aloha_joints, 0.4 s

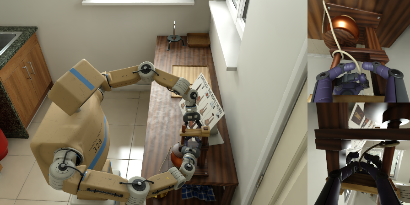R joints 75 7 -97 48 6 36 -12, 568 94 240, 21 97 -9, -98 21 0, 0, tips 0 -6 147, 0 8 148. L joints 107 13 -121 53 -42 44 -18, 566 109 212, 10 -52 -85, 98 20 0, 13, tips 0 15 130, 0 -14 130. Torso joints 474. Base. Camera 435 -825 1273, -6 75 -65, 100 6 -3
[1.868, 0.224, -2.109, 0.922, -0.734, 0.773, -0.314, 0.10, 0.000, 0.015, 0.130, 0.000, -0.014, 0.130, 1.304, 0.125, -1.684, 0.839, 0.112, 0.623, -0.216, 0.00, 0.000, -0.006, 0.147, 0.000, 0.008, 0.148, 0.474, 0.000, 0.000, 0.000]

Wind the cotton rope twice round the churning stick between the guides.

[1.931, 0.184, -2.184, 0.916, -0.796, 0.814, -0.330, 0.12, 0.000, 0.015, 0.130, 0.000, -0.015, 0.130, 1.298, 0.203, -1.690, 0.929, 0.121, 0.611, -0.227, 0.00, 0.000, 0.006, 0.141, 0.000, -0.010, 0.140, 0.474, 0.000, 0.000, 0.000]
